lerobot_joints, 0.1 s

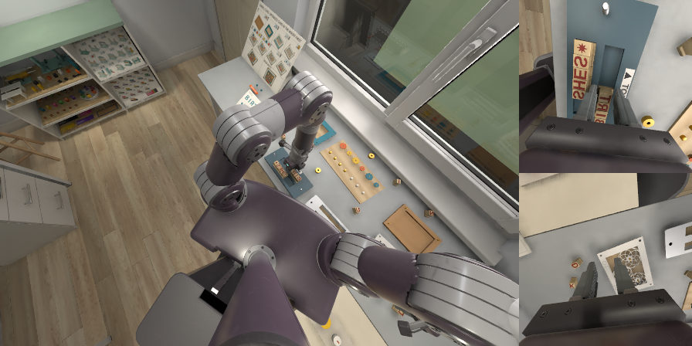R joints 90 19 31 123 -1 8 -59, 59 -456 127, 0 0 -100, 50 87 0, 32. L joints -25 33 45 94 -2 9 -91, 351 55 34, -1 1 -100, 89 -45 -1, 32. Torso joints 715. Base. Camera -11 26 815, 31 18 -93, 50 -87 0
{"right_j1.pos": 90.3, "right_j2.pos": 18.8, "right_j3.pos": 30.9, "right_j4.pos": 122.6, "right_j5.pos": -1.0, "right_j6.pos": 7.5, "right_j7.pos": -59.3, "right_grip.pos": 34, "left_j1.pos": -24.7, "left_j2.pos": 32.7, "left_j3.pos": 45.4, "left_j4.pos": 93.8, "left_j5.pos": -1.7, "left_j6.pos": 8.5, "left_j7.pos": -90.5, "left_grip.pos": 34, "t1.pos": 714.9, "forward.pos": 0.0, "left.pos": 0.0, "turn_left.pos": 0.0}

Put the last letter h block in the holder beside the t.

{"right_j1.pos": 90.3, "right_j2.pos": 18.8, "right_j3.pos": 30.9, "right_j4.pos": 122.7, "right_j5.pos": -1.0, "right_j6.pos": 7.5, "right_j7.pos": -59.3, "right_grip.pos": 34, "left_j1.pos": -23.7, "left_j2.pos": 27.2, "left_j3.pos": 43.5, "left_j4.pos": 97.2, "left_j5.pos": -1.3, "left_j6.pos": 12.5, "left_j7.pos": -90.0, "left_grip.pos": 34, "t1.pos": 715.0, "forward.pos": 0.0, "left.pos": -0.1, "turn_left.pos": 0.0}
